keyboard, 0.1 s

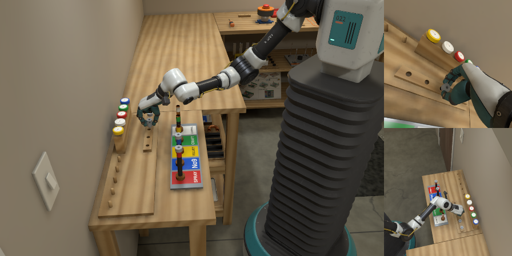R -191 720 1075, -5 100 7, -99 -5 9, 18, tips 15 30 124, 24 62 126, 7 63 126, -9 40 63, -21 39 57. Base. Camera 784, -1 57 82, 100 3 0

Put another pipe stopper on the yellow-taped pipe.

> d12 r13 s12 x15 little 0 1 -2
